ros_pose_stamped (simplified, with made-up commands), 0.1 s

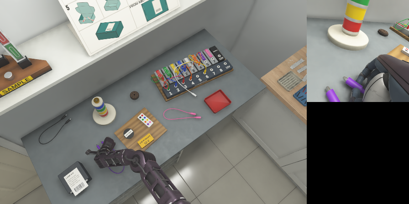R 528 -490 6, 36 -9 -93, -23 -97 0, 2, tips 14 28 90, 15 48 92, 6 37 56, -8 34 50, -18 33 45. Base. Camera 181 -220 1261, 8 -41 -91, -99 -16 -2
pose: {position: {x: 0.5283, y: -0.4898, z: 0.0057}, orientation: {x: 0.976, y: -0.116, z: 0.185, w: 0.023}}
gripper: {position: 0.0018}
thumb: {thumb_x: 0.0142, thumb_y: 0.0280, thumb_z: 0.0898}
index: {index_x: 0.0153, index_y: 0.0480, index_z: 0.0918}
middle: {middle_x: 0.0056, middle_y: 0.0369, middle_z: 0.0556}
ring: {ring_x: -0.0081, ring_y: 0.0340, ring_z: 0.0502}
little: {little_x: -0.0176, little_y: 0.0331, little_z: 0.0455}
base: {forward: 0.0000, left: 0.0000, turn_left: 0.000}

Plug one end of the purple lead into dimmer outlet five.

pose: {position: {x: 0.5285, y: -0.4895, z: 0.0093}, orientation: {x: 0.976, y: -0.116, z: 0.185, w: 0.022}}
gripper: {position: 0.0000}
thumb: {thumb_x: 0.0152, thumb_y: 0.0336, thumb_z: 0.0876}
index: {index_x: 0.0165, index_y: 0.0414, index_z: 0.0886}
middle: {middle_x: 0.0056, middle_y: 0.0369, middle_z: 0.0542}
ring: {ring_x: -0.0082, ring_y: 0.0341, ring_z: 0.0494}
little: {little_x: -0.0176, little_y: 0.0331, little_z: 0.0440}
base: {forward: -0.0001, left: -0.0001, turn_left: 0.000}
